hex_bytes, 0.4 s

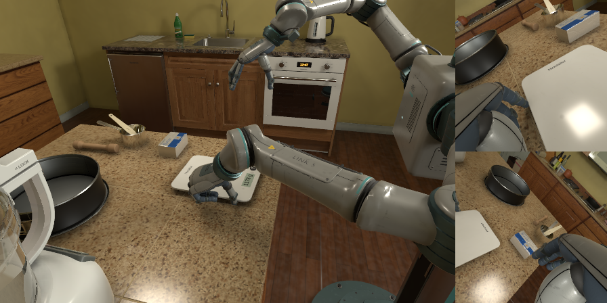R 63 272 828, 0 100 0, -100 0 -5, 93, tips 15 -10 122, 21 103 119, 4 105 123, -13 105 119, -28 101 98. L -51 463 553, 9 98 20, 96 -3 -27, 62, tips 14 10 122, 19 -104 119, 6 -31 92, -9 -29 91, -16 -29 81. Camera 482, -1 51 86, 100 2 0

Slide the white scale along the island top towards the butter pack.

800800800800800800000800800800800800800800800800800800800800800800B5E8DE8C681E80C75454F800800800800800800800800800800800800800800800
